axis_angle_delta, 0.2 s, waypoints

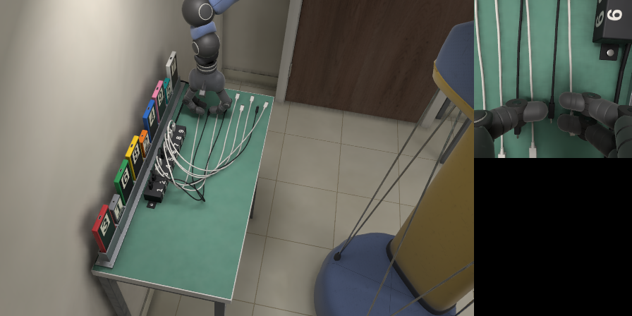R 525 -614 822, 1 3 -100, 81 -58 -1, 12, tips 0 -18 159, 15 17 160, -15 17 160. Base. Camera 896 324 1889, -28 -54 -79, -91 41 4

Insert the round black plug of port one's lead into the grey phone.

position: -0.1 0.3 -1.4; rotation: 0.60 -0.79 0.12 0.7; gripper: 1.2; thumb: 0.0 0.0 -0.1; index: 0.0 0.0 0.0; middle: 0.0 -0.1 -0.1
